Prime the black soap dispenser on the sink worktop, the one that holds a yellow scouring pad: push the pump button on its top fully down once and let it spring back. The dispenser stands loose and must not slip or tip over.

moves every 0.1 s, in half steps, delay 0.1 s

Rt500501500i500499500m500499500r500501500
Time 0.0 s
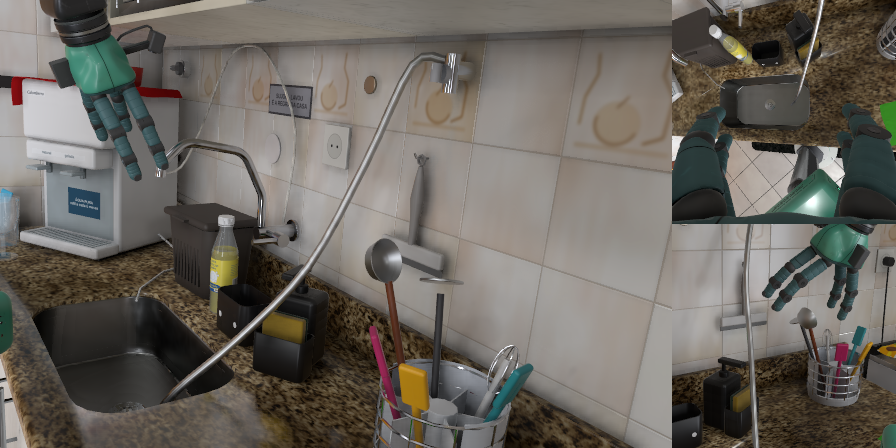C513 R428525445520589541559523422126t518426647i518574647m482574647r482426647e369443365

R504504504498498498500t500512500i500488500m500488500r500512500
R512510512498496496500
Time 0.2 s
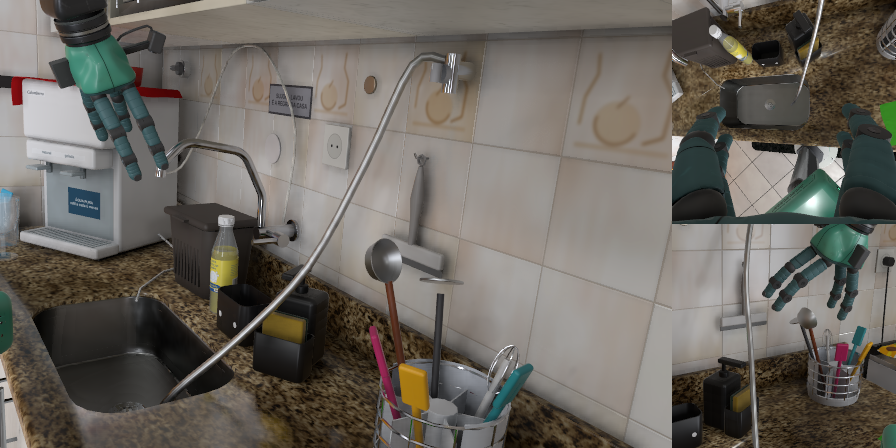C513 R428525445520589541559523422126t518427647i518573647m482573647r482427647e369443365

R523520525494490492500t500510499i500489499m500489499r500511499
R533528535492486490500t500507499i500490499m500490499r500510499
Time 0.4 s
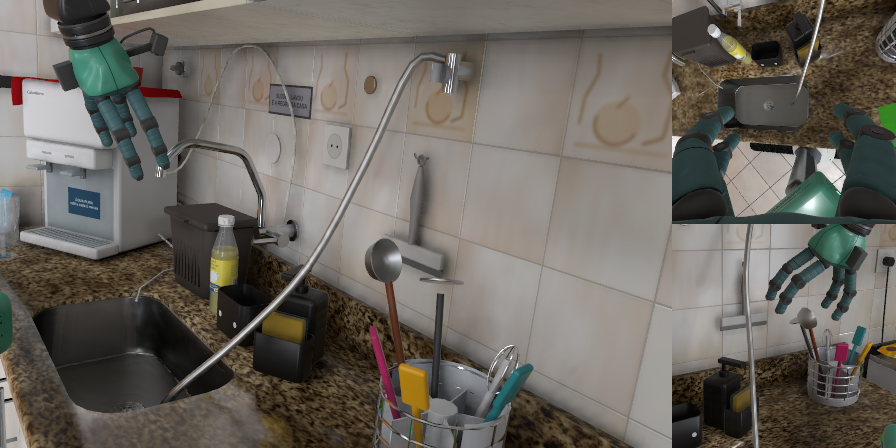C513 R429526446521589540560521423109t518437647i518562647m482562647r482438647e370443366

R538532541487482486500t500506500i500489500m500489500r500511500
R538532541487480484500t500506500i500488500m500488500r500512500
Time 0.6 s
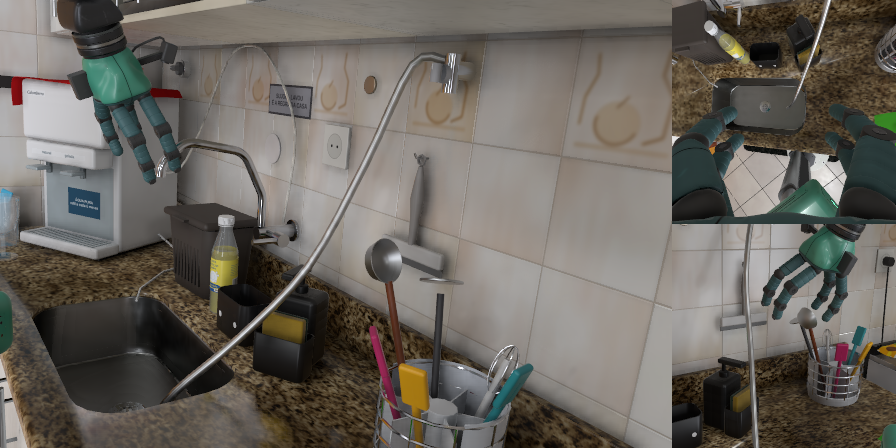C513 R432529449521590538565516426099t518441646i518557646m482557646r482443646e373443371

R535530539487478484500t500506500i500488500m500488500r500512500
R533528537487480484500t500507500i500488500m500488500r500512500
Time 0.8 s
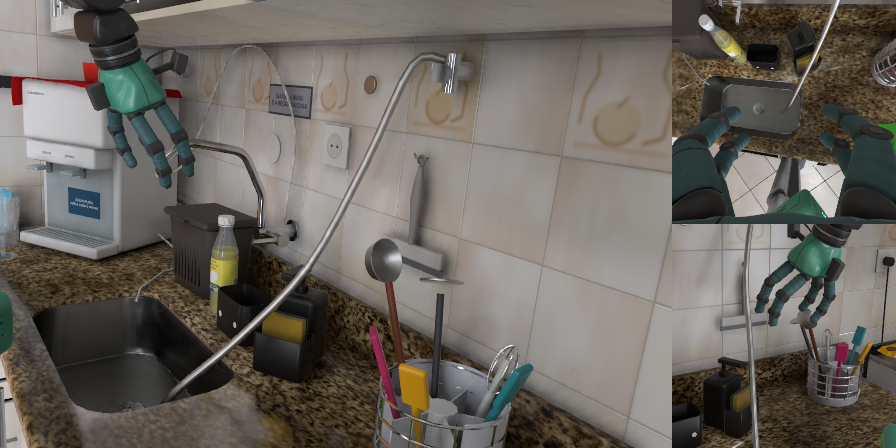C513 R436532453524590536571509430089t518445647i518550647m482550647r482450647e378443376

R531528533487480484500t500508500i500488500m500488500r500512500
R531526533487480484500t500509500i500488500m500488500r500512500
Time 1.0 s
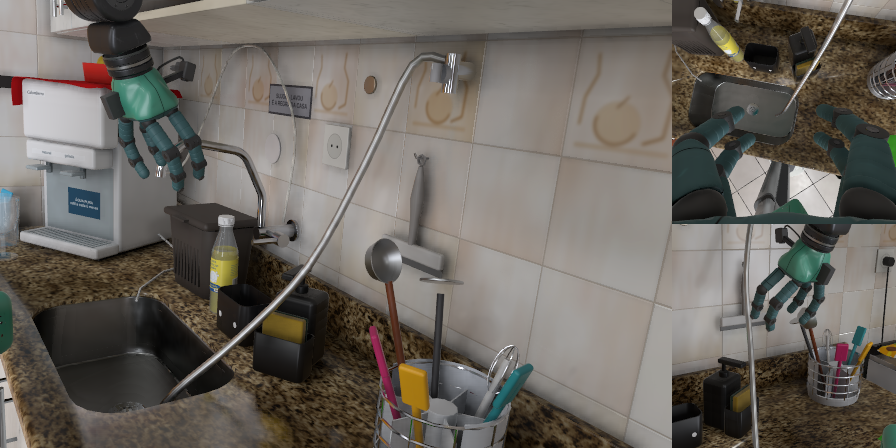C513 R439535457526591533575503434077t518449646i518543647m482543647r482457647e381444381

R529526531487478484500t500509500i500494500m500494500r500506500
R529524531487480484500t500509500i500495500m500495500r500505500
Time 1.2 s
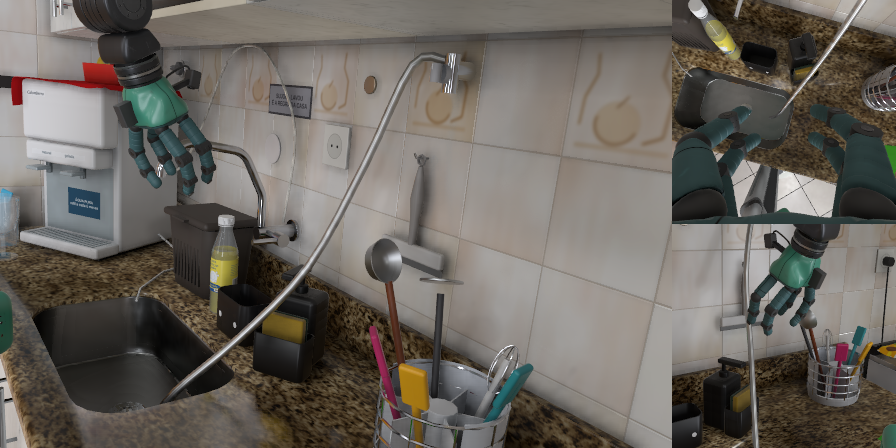C513 R442537460528591531580496440065t518455646i518536647m482536647r482464647e384445385

R527524531487480484500t500512500i500496500m500496500r500504500
R527524531487480484500t500504500i500493499m500493499r500507499
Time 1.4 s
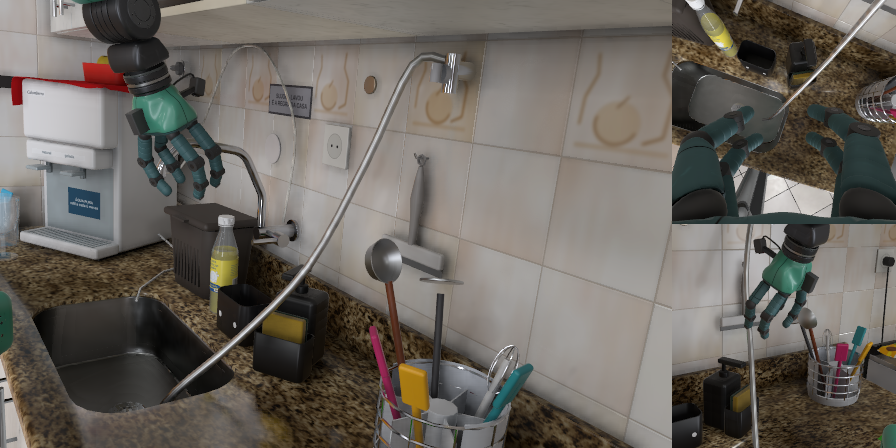C513 R445540463531591530583489446057t518461647i518534647m482534647r482466647e387446389

R527524529487480484500t500515497i500475493m500475493r500525493
R527524529487480484500t500506499i500492499m500492499r500508499
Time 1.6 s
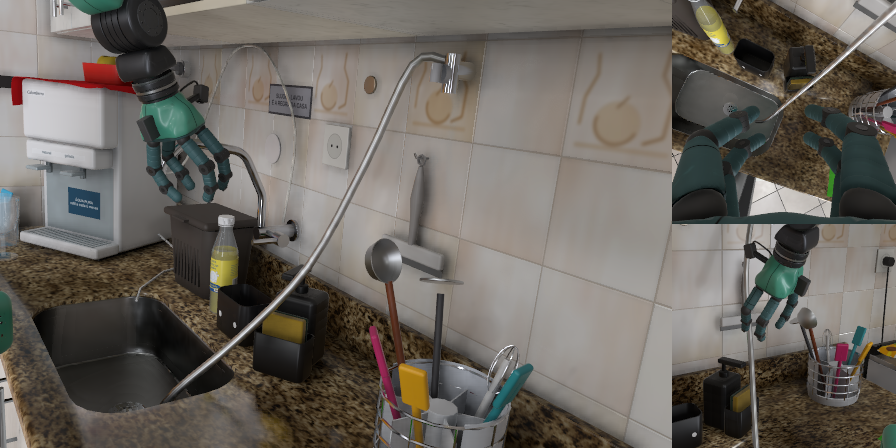C513 R448542466533590528586483452048t518465646i518529646m482529646r482471646e389447394

R529524529487480484500t500518496i500481494m500481494r500519494
R529524531487480484500t500496502i500513504m500513504r500487504
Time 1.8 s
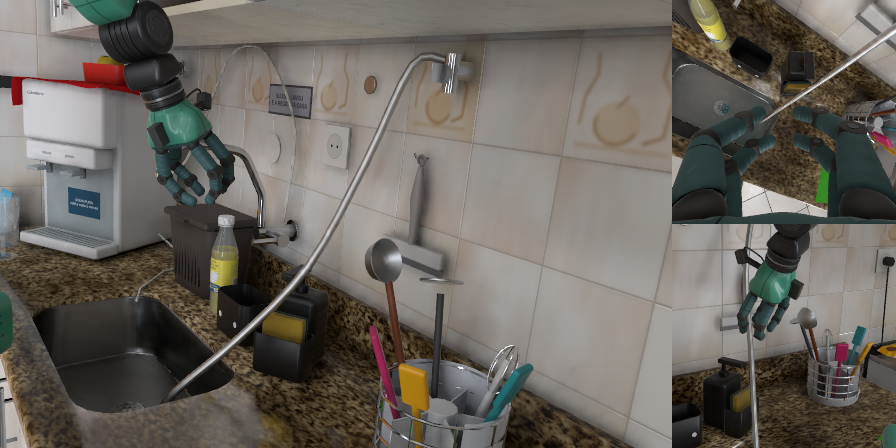C513 R451544468536590526588477459029t518473645i518518644m482518644r482482644e392448397

R529526531487480484500t500494502i500514503m500514503r500486503
R529526531487480484500
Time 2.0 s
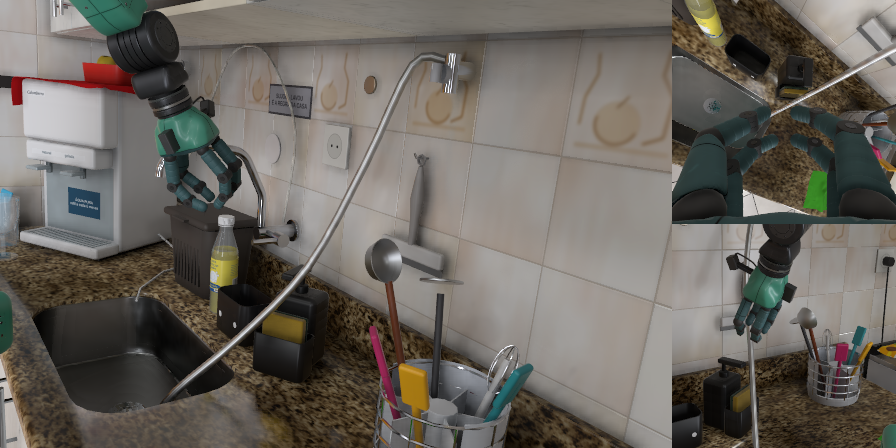C513 R454547471539589525589471466028t518475645i518519645m482519645r482481645e394450401

R529526531485478485500i500507501m500507501r500493501
R531526531487478484500
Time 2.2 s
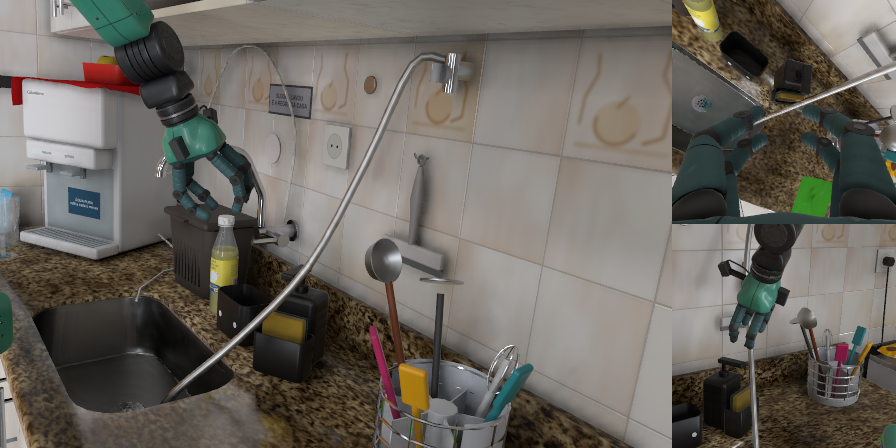C513 R456549474542588524590465474044t518470647i518530646m482530646r482470646e396452405

R531528531487480484500
R533528533487480484500
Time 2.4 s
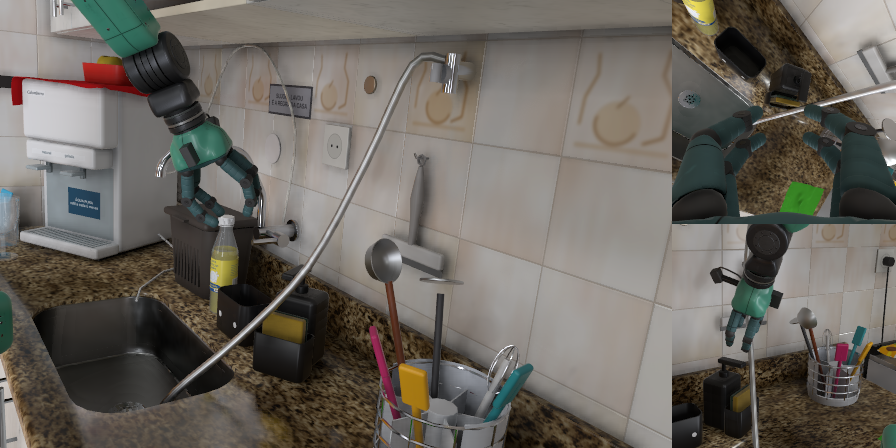C513 R459552477544587523590459482045t518469647i518531647m482531647r482469647e398454409

R535530533487480484500
R537530535487480484500
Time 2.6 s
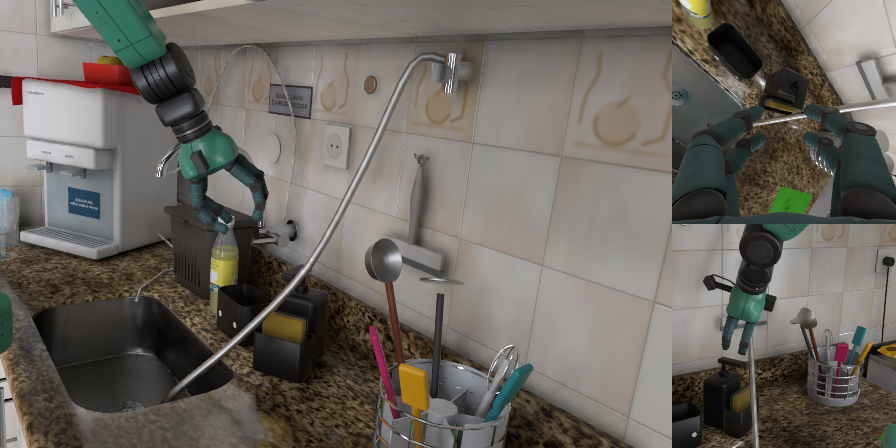C513 R463555480547585522588454490046t518469647i518531647m482531647r482469647e400457413

R537530533489482486500
R533528531492486488500
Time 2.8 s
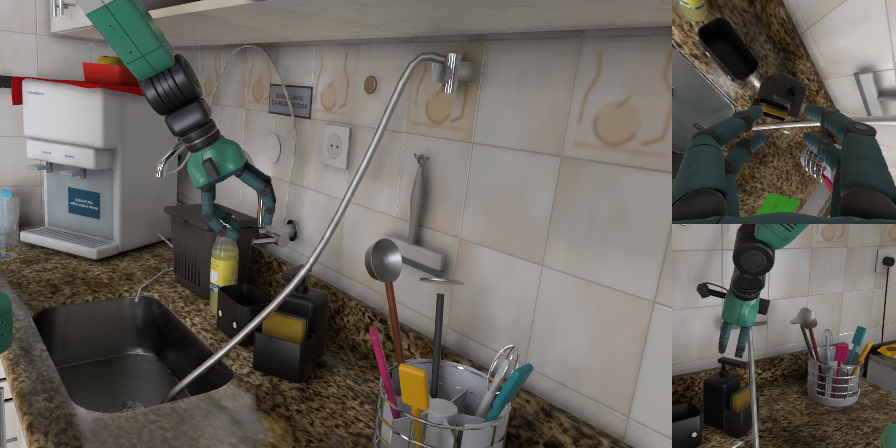C513 R466558483550584522586449498046t518469647i518531647m482531647r482469647e402459417

R527522523494490490500
R519514515496492494500
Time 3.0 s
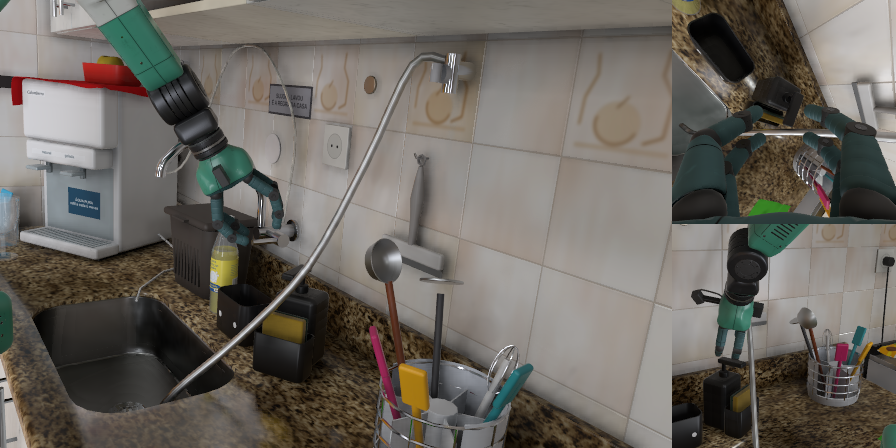C513 R470560486552583521584446503046t518469647i518531647m482531647r482469647e405462421

R510506508
hold
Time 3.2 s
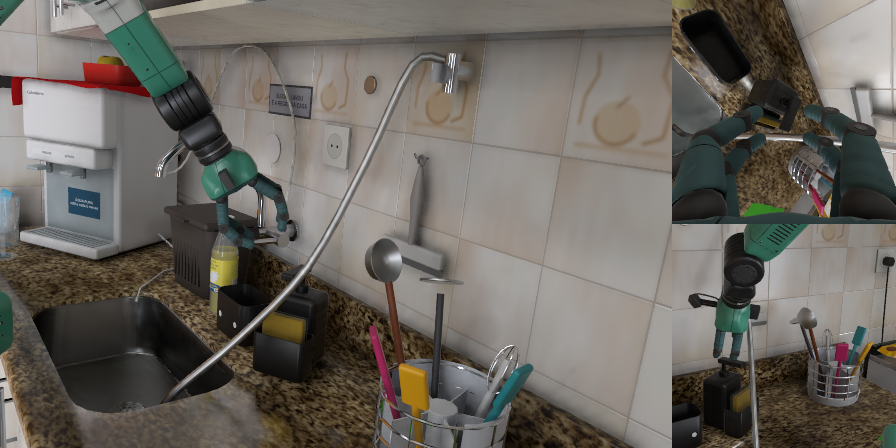C513 R471561488553582522583445506046t518469647i518531647m482531647r482469647e406465423

hold
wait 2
R508500504t500505500i500495500m500495500r500505500
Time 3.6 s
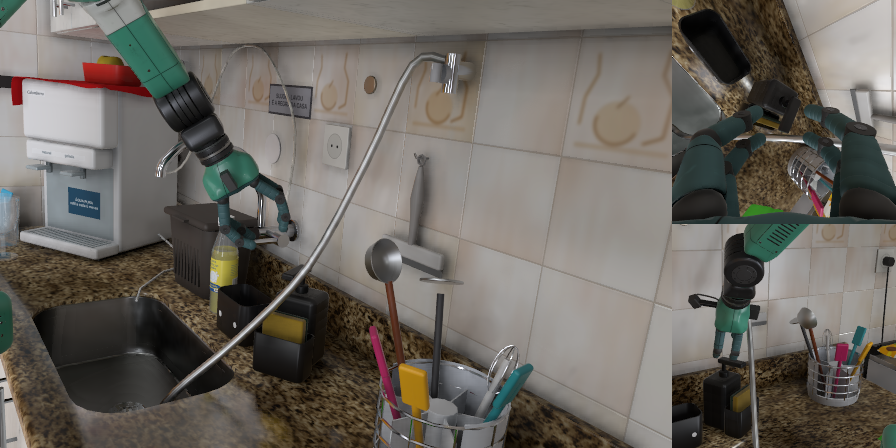C513 R472562488553582522583445506046t518469647i518531647m482531647r482469647e406465423

R516502507
R524502511t500505500i500495500m500495500r500505500
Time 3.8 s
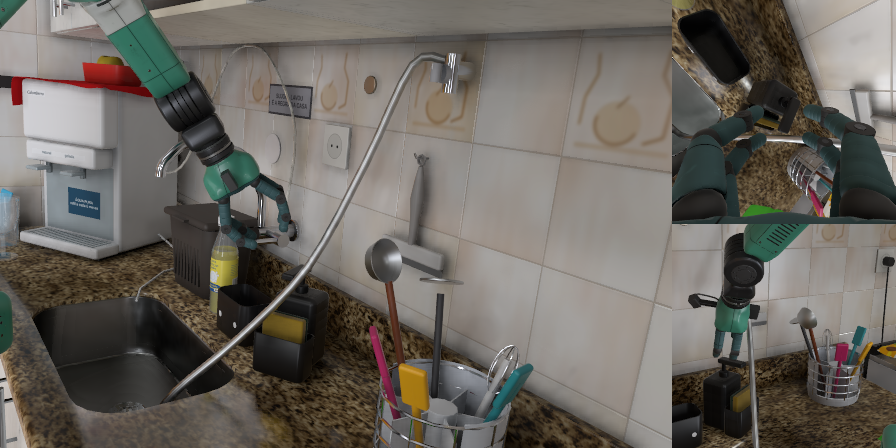C513 R472561488553582522583445506041t518472647i518529647m482529647r482471647e406465423

R526502511t500505500i500495500m500495500r500505500
R527502513t500505500i500495500m500495500r500505500
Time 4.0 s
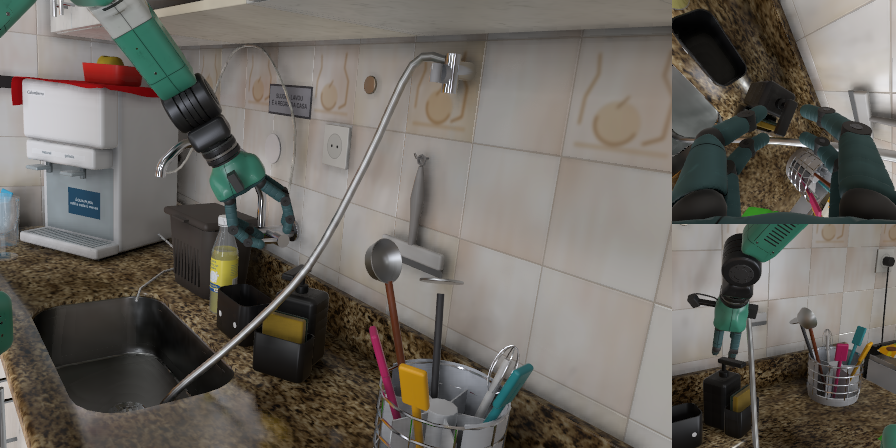C513 R475562489553582522583445506035t518475647i518526647m482526647r482474647e408466424

R527506513t500505500i500495500m500495500r500505500
R529506513t500505500i500495500m500495500r500505500
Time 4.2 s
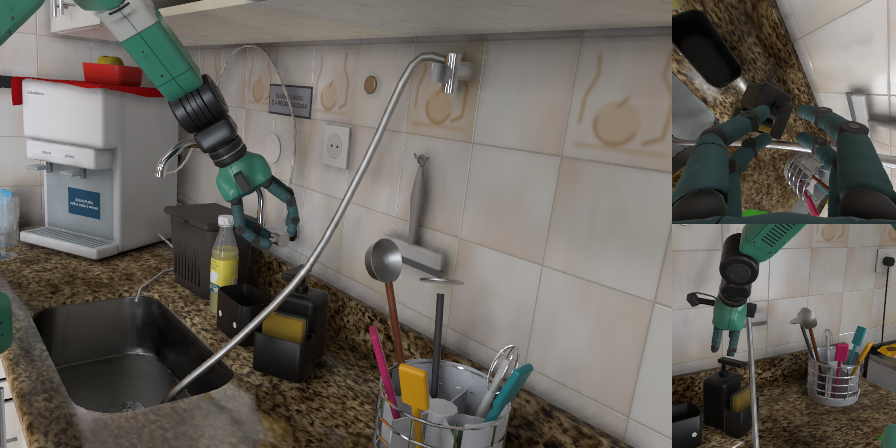C513 R477562490553582522583445506029t518478647i518523647m482523647r482477647e409467425

R528508511500500498500t500505500i500495500m500495500r500505500
R526510511t500505500i500495500m500495500r500505500
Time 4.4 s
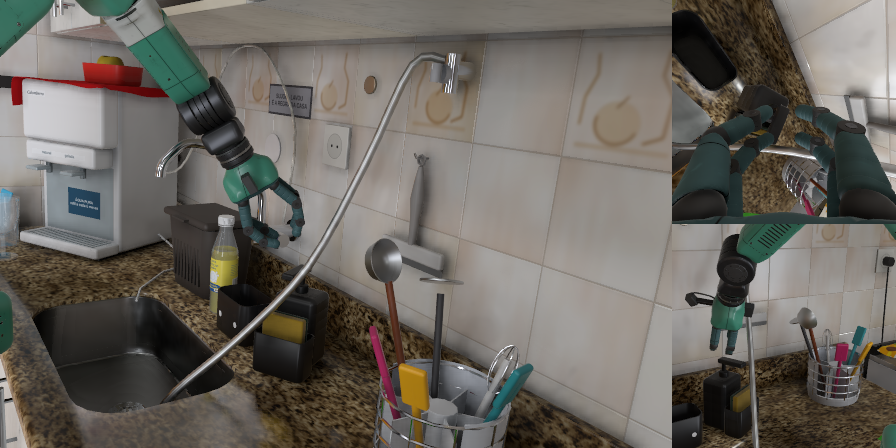C513 R480563492553582522583445506023t518481647i518520647m482520647r482480647e411469426

R527512513t500505500i500495500m500495500r500505500
R524514511t500505500i500495500m500495500r500505500
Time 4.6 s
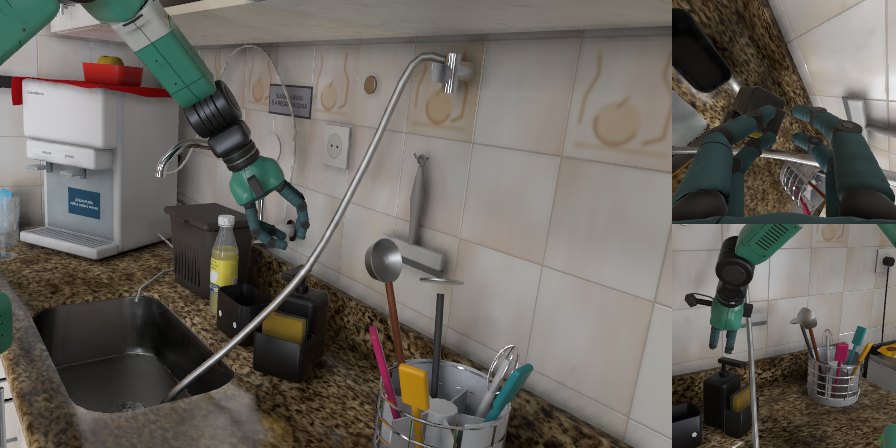C513 R482564493553582522583445506017t518484647i518517647m482517647r482483647e412471427

R524516509t500505500i500495500m500495500r500505500
R520520509t500505500i500495500m500495500r500505500
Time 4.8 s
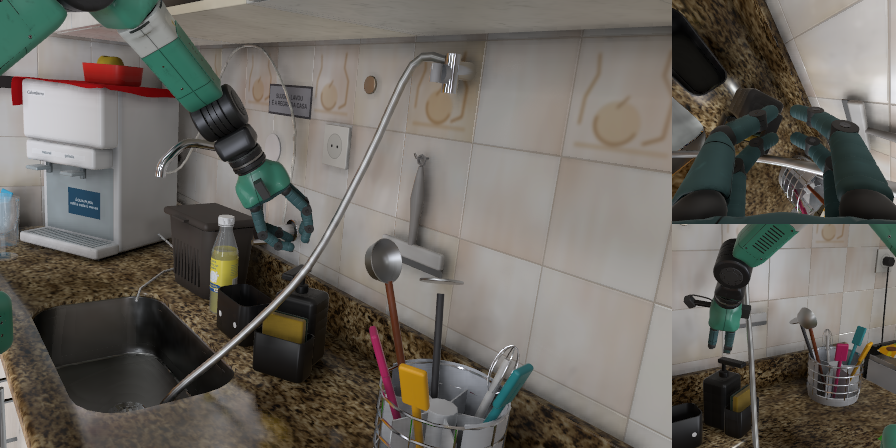C513 R485565494553582522583445506011t518487647i518514647m482514647r482486647e414473428

R518524507t500505500i500495500m500495500r500505500
R512526506t500505500i500494500m500494500r500506500
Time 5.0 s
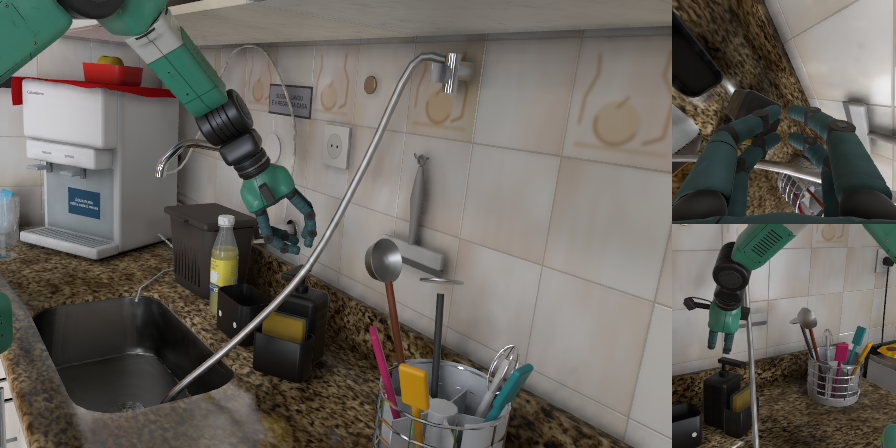C513 R487567495553582522583445506005t518490647i518511647m482511647r482489647e416474429

R506528504t500505500i500494500m500494500r500506500
R502528502t500501499i500498499m500498499r500502499
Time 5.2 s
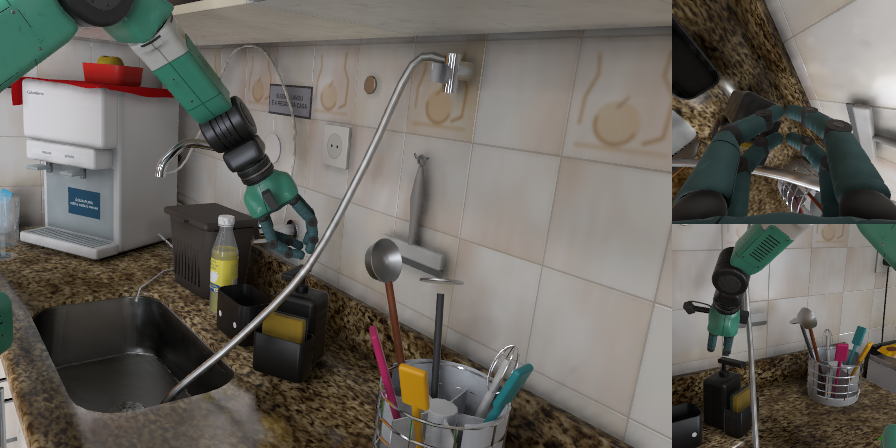C513 R488570495553582522583445506000t518493647i518508647m482508647r482492647e417476430

R500528500t500510495i500486493m500486493r500514493
R498528500t500514493i500480490m500480490r500520490
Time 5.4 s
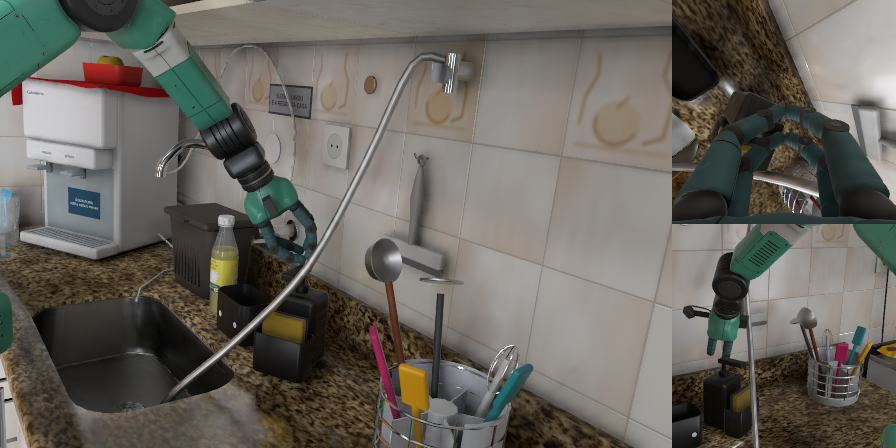C513 R488572495553582522583445506000t518494647i518508647m482507647r482493647e418478431

R498526500t500516492i500477488m500477488r500523488
R498530502t500508496i500487494m500487494r500511495
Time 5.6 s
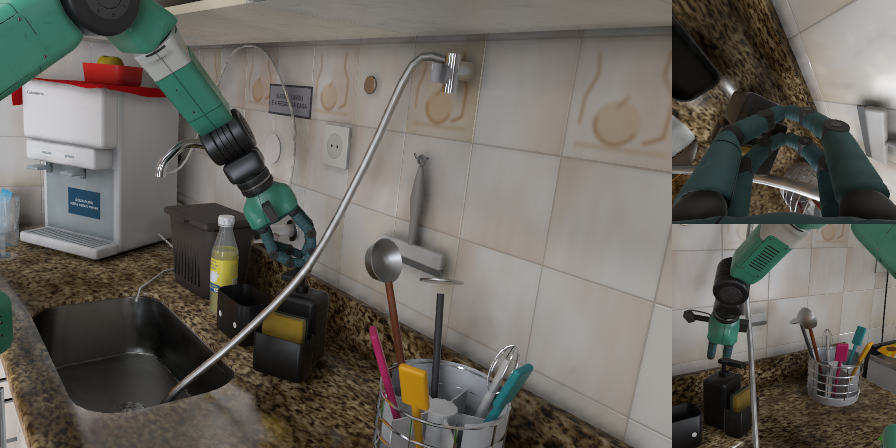C513 R488574495553582522583444506000t518496646i518506646m482507646r482496645e418479432

R500534502t500502499i500496498m500495498r500501499
R500536502m500495498
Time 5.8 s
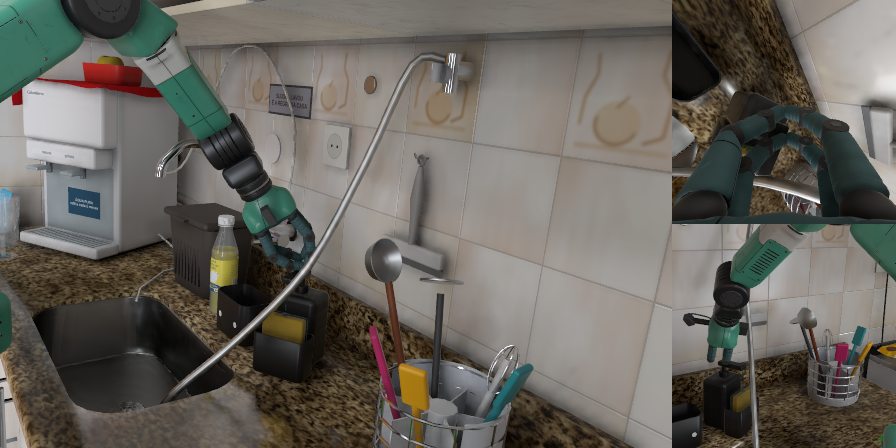C513 R488576495553582522583444506000t518495646i518506646m482508647r482498644e419480433

R500536502t500502499i500496498m500493497r500497502
R502534500
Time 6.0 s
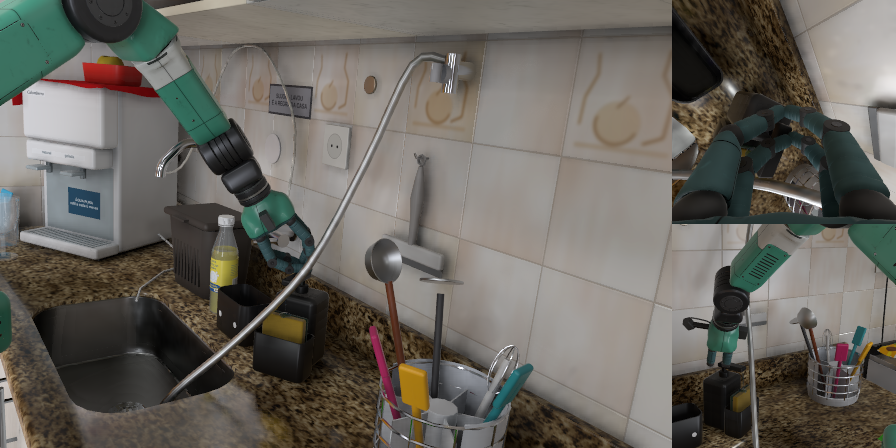C513 R487578495554582522583444506000t518495646i518507646m482511648r482502641e419481434

R504532500i500496498m500491496r500494503
hold
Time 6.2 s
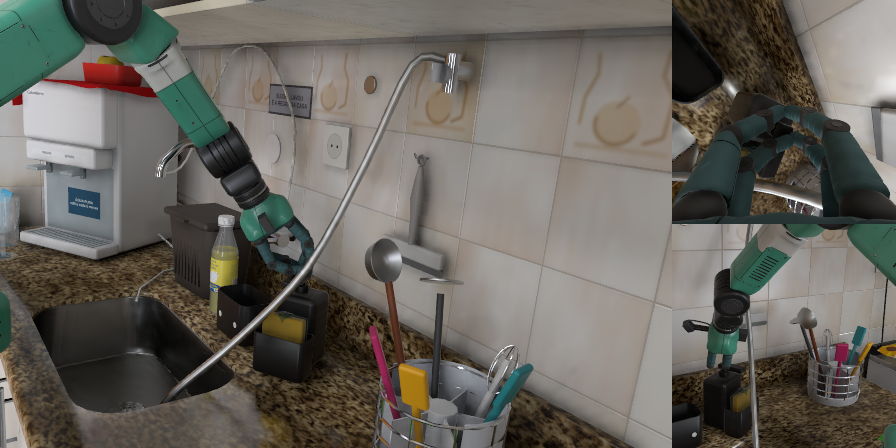C513 R487579495554581522583444506000t518494646i518507646m482513648r482504641e419481434

Rm500490496
hold
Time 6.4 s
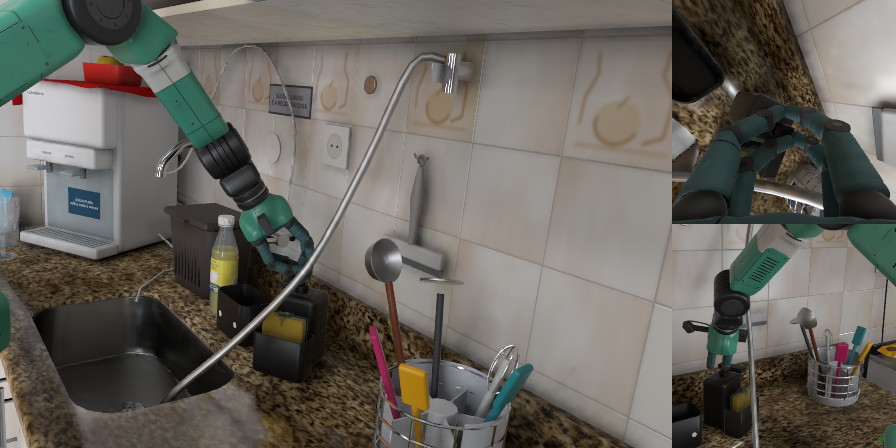C513 R487579495554581522582444506000t518494646i518507646m482514648r482505640e419482434

hold
Rr500491505
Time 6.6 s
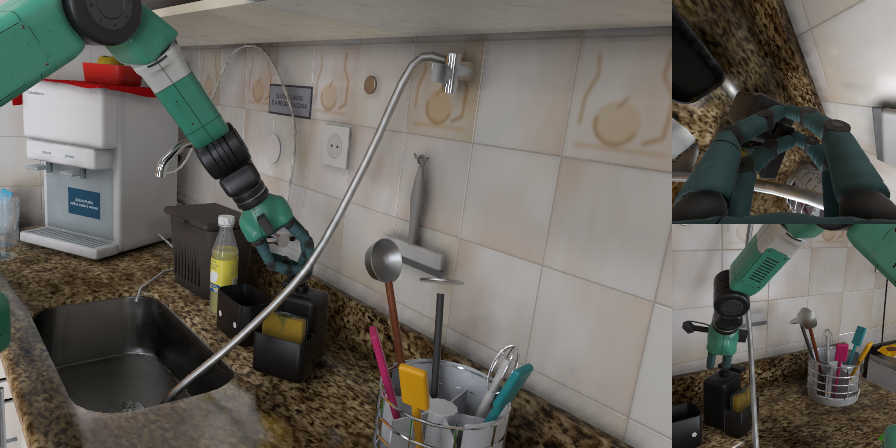C513 R487580495554581521582444506000t518494646i518507646m482515648r482505639e419482434

hold
Rt500502499
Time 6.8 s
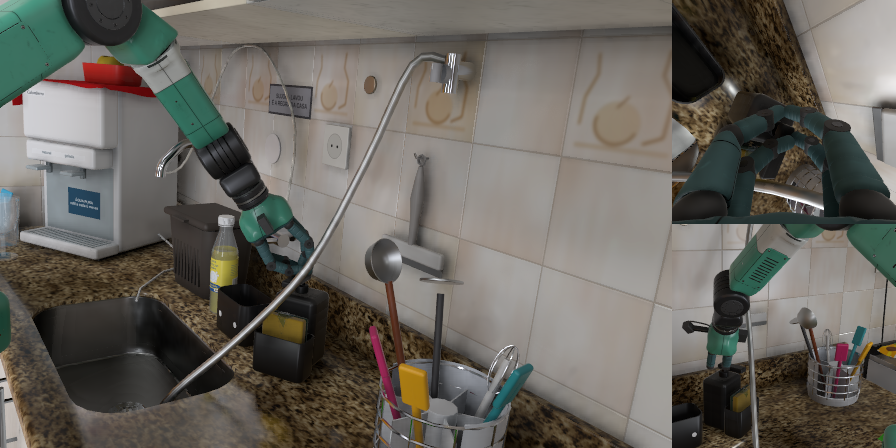C513 R487580495554581521582444506000t518494646i518507646m482515648r482505639e419482434

R508518500
R508506500
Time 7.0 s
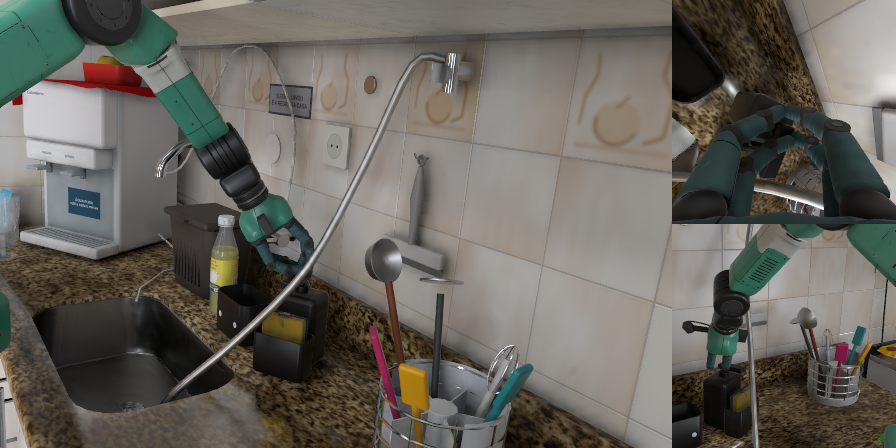C513 R487580495554581521582444506000t518494646i518507646m482515648r482505639e419482434

R508488500
R508472500
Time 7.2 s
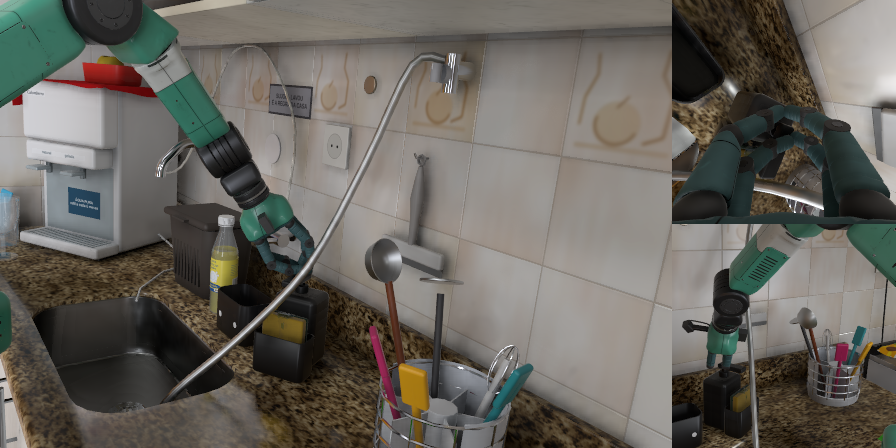C513 R487579495554582521583444506000t518494646i518507646m482514648r482504640e419481434

R508462500
R504456498
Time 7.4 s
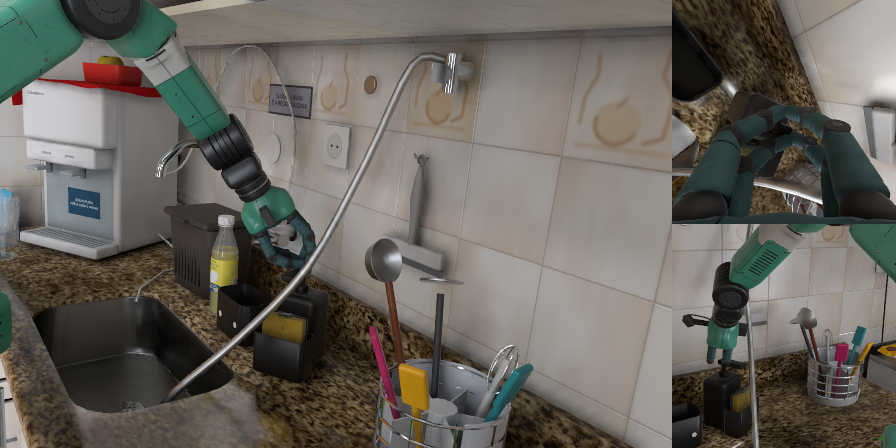C513 R487575495553582521583445506000t518494646i518507646m482512647r482501641e418480433

R484444491
R455436480i500497499
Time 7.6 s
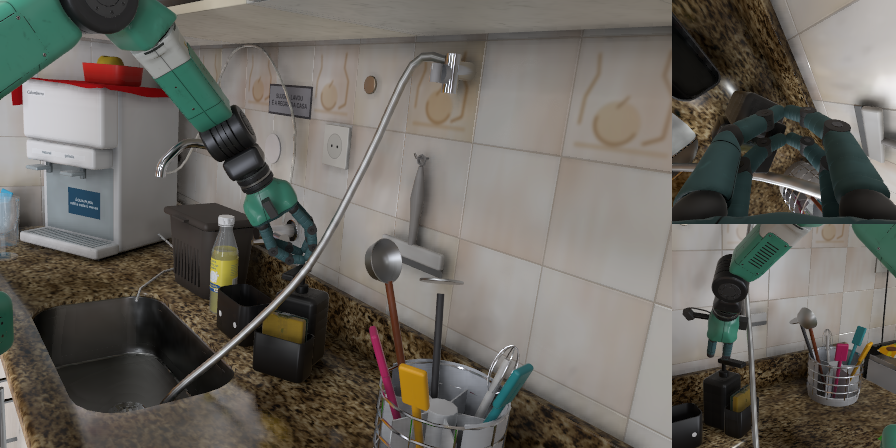C513 R488571495553582521583445506000t518494646i518507646m482508646r482495645e418478432

R431438473t500490503i500508503m500508503r500490504
R419444467t500464507i500539507m500539508r500459508
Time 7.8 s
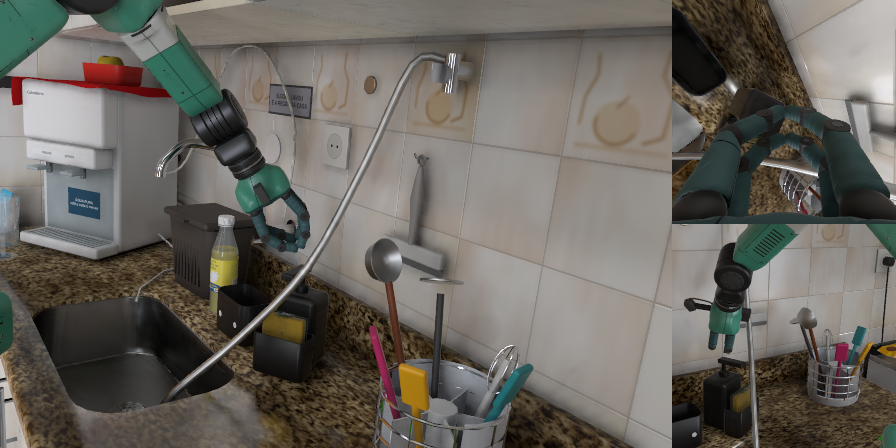C513 R483565493553582522583444506000t518494646i518507646m482508646r482494645e414473429

R413450465t500436502i500563502m500563503r500436503
R413456465t500444497i500558497m500558497r500442497
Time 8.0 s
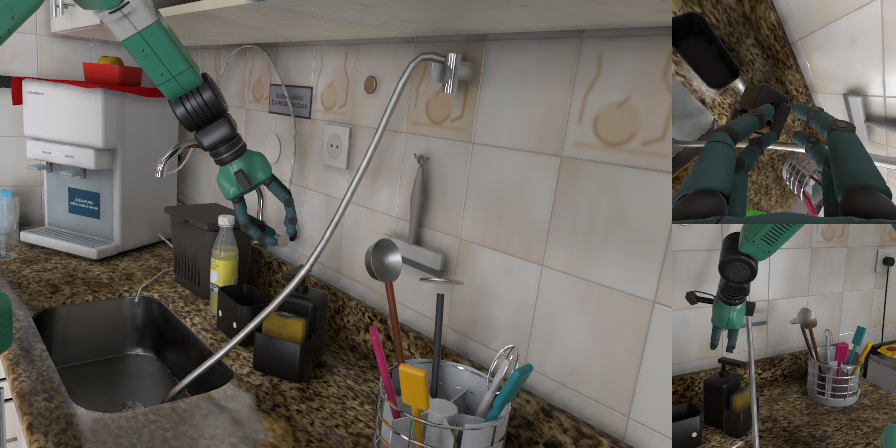C513 R473559489553582522583444506065t518459654i518540654m482541654r482460654e406464422

R423462469t500464493
R437470474t500487495i500514495
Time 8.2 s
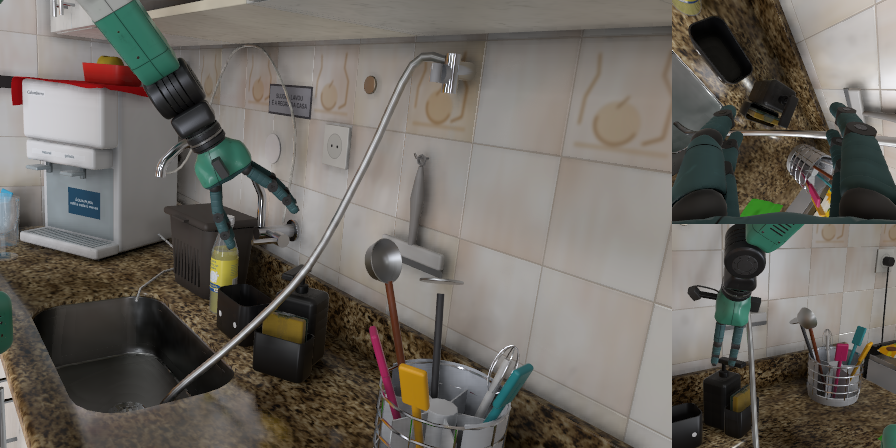C513 R466556486553582522583444506120t518432649i518567650m482568650r482433650e403462420

R457480482m500504498
R472488489t500500499i500501499r500499499
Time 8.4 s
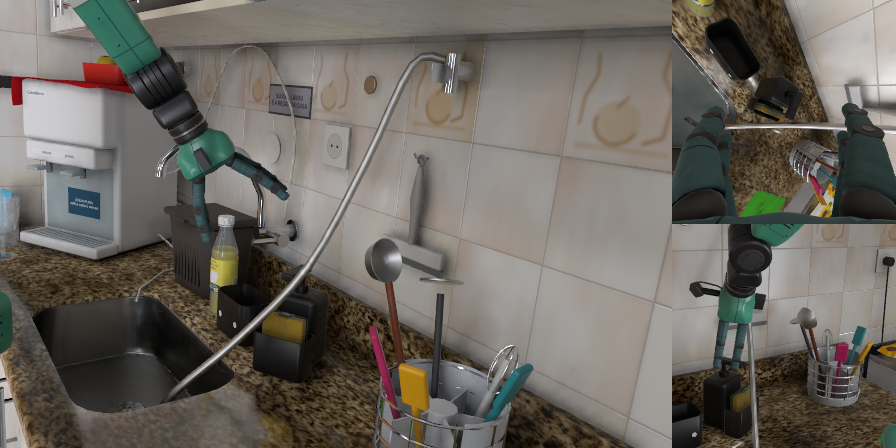C513 R461553484553582522583444506126t518424647i518574647m482575648r482426647e399458417

R486496495t500501500m500500499
R494498498
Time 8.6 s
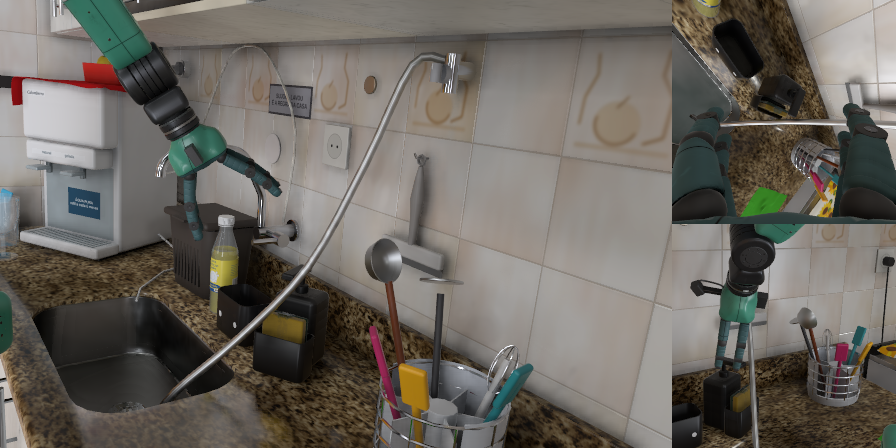C513 R458552483553582522583444506126t518425646i518575647m482575647r482425647e397457415

Rt500501501i500499500m500499500r500501500
Rt500501500
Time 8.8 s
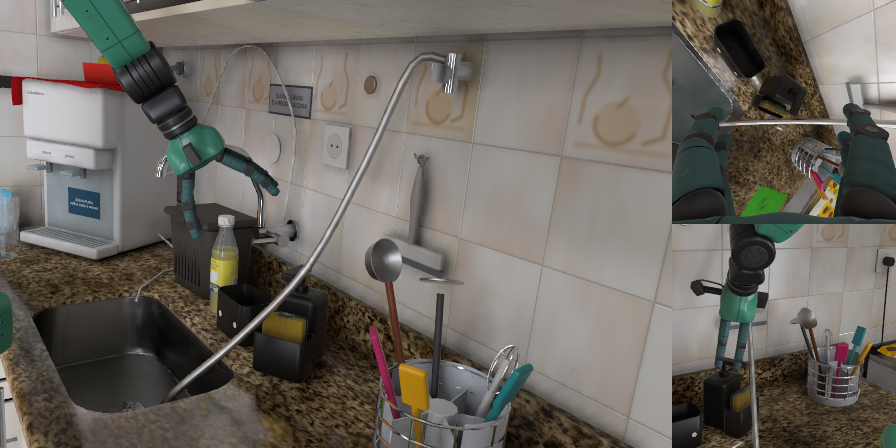C513 R458552483553582522583444506126t518425646i518575647m482575647r482425647e396456415

hold
hold
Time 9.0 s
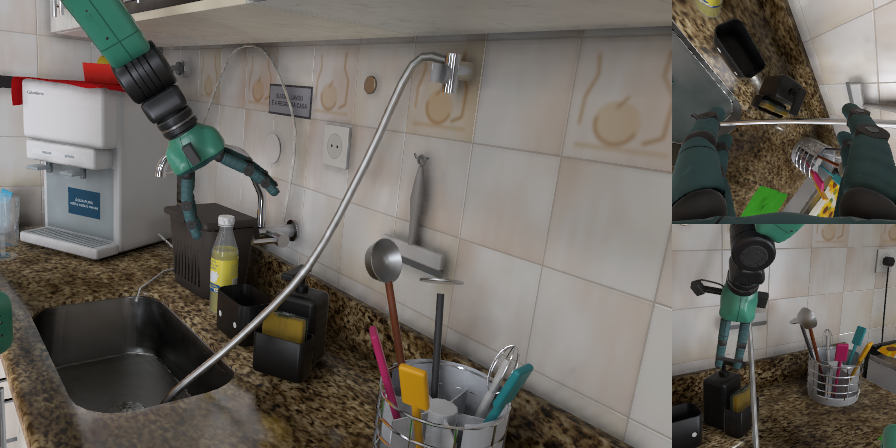C513 R458552483553582522583444506126t518426647i518574647m482574647r482426647e396456415

hold
Rm500500499
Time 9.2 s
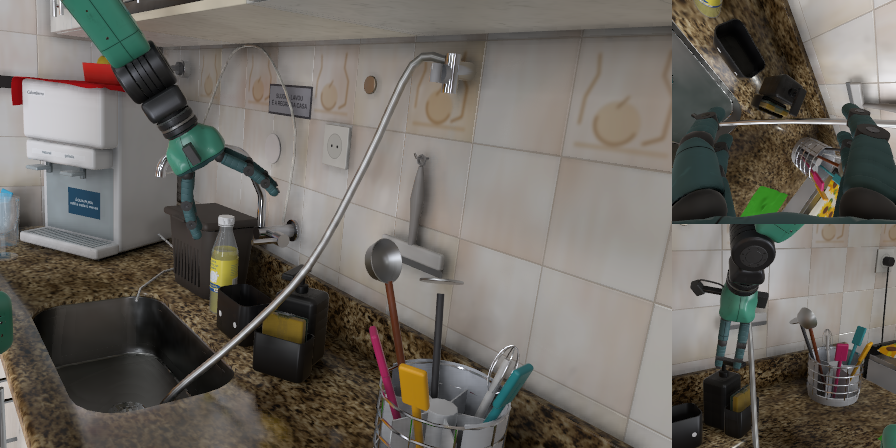C513 R458552483553582522583445506126t518426646i518573647m482574647r482427647e396456415

hold
hold
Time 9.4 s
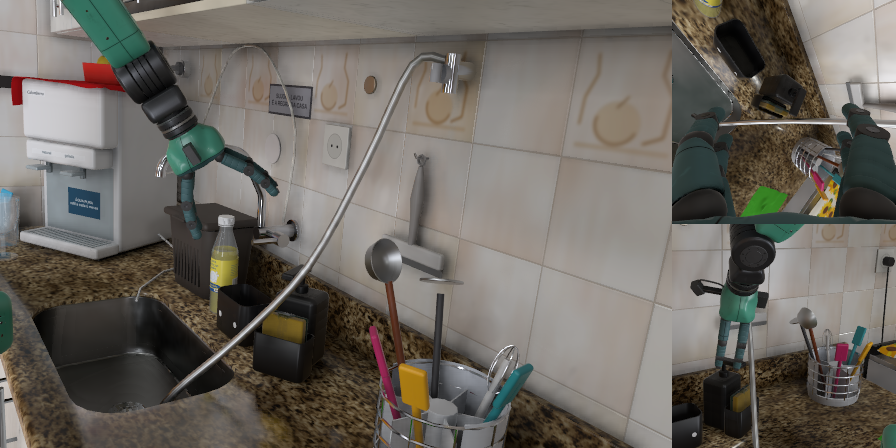C513 R458552483553582522583445506126t518426646i518573647m482573647r482427647e396456415

Rm500501500
hold
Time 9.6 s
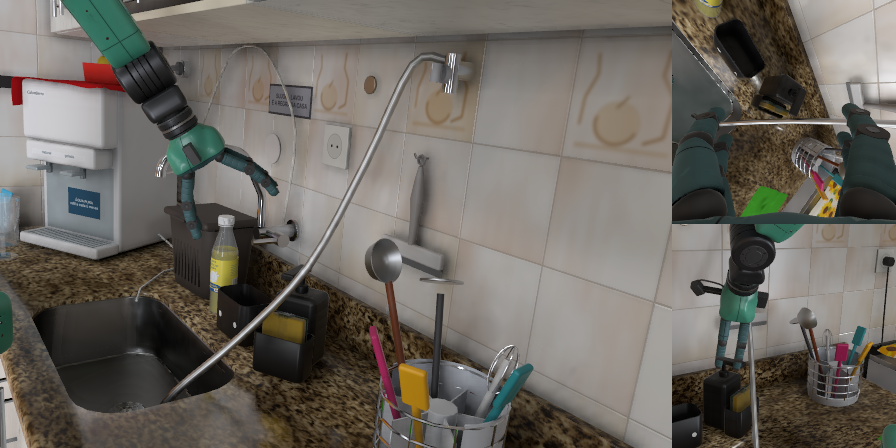C513 R458552483553582522583445506126t518426646i518573647m482574646r482427647e396456415

hold
hold
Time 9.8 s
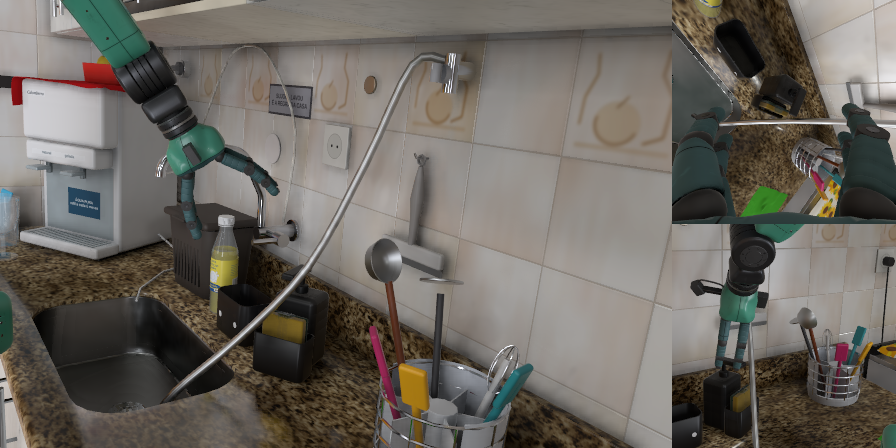C513 R458552483553582522583445506126t518426646i518573647m482575646r482427647e396456415

hold
hold
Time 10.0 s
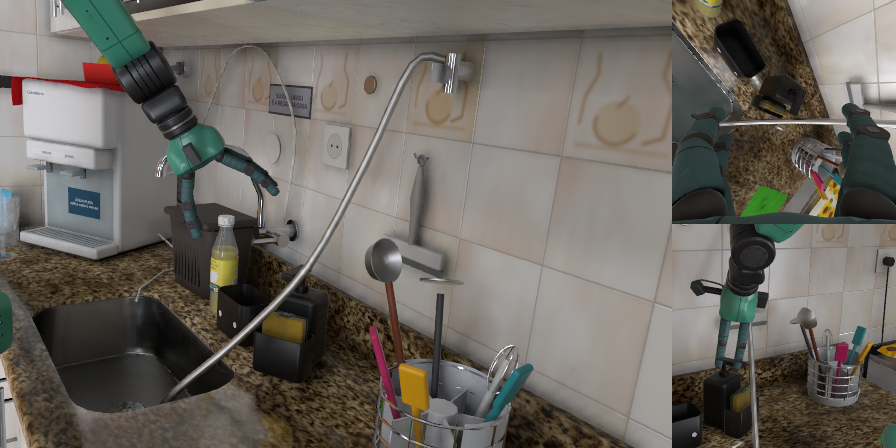C513 R458552483553582522583445506126t518426646i518573647m482574647r482427647e396456415

hold
hold
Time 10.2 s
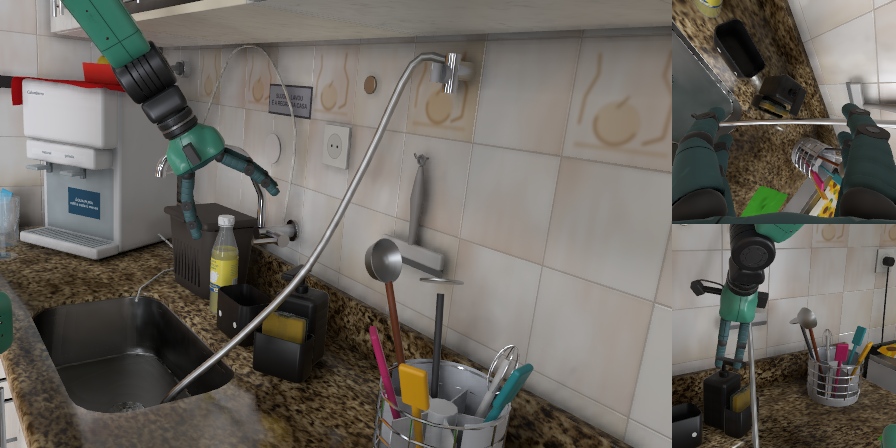C513 R458552483553582522583445506126t518426646i518573647m482574647r482427647e396456415

hold
hold
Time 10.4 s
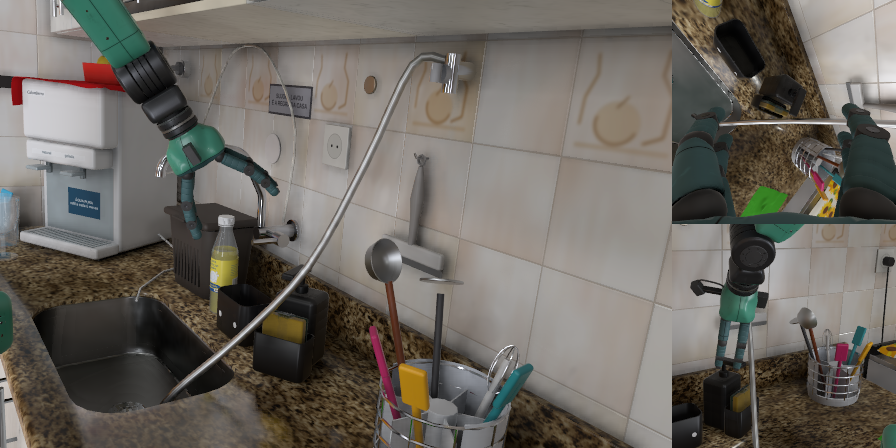C513 R458552483553582522583445506126t518426646i518573647m482574647r482427647e396456415

hold
hold
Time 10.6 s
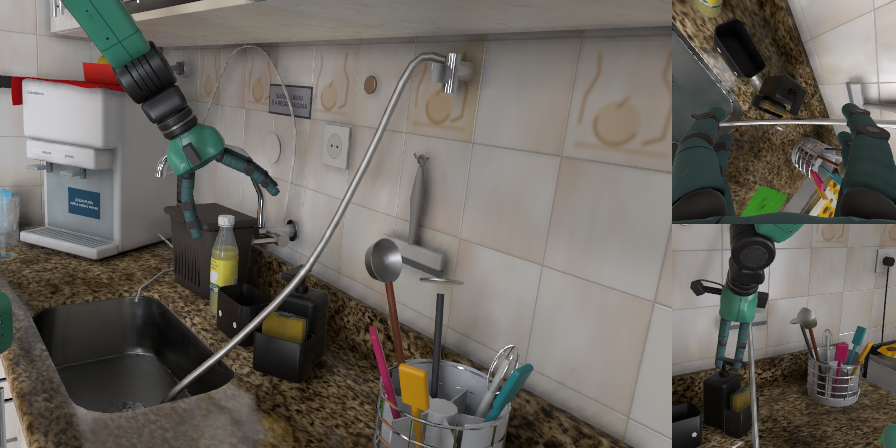C513 R458552483553582522583445506126t518426646i518573647m482574647r482427647e396456415

hold
hold
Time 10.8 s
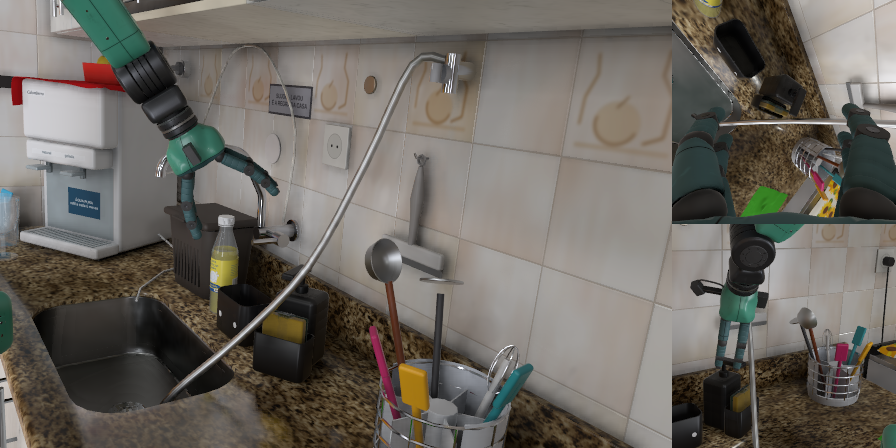C513 R458552483553582522583445506126t518426646i518573647m482574647r482427647e396456415

hold
hold
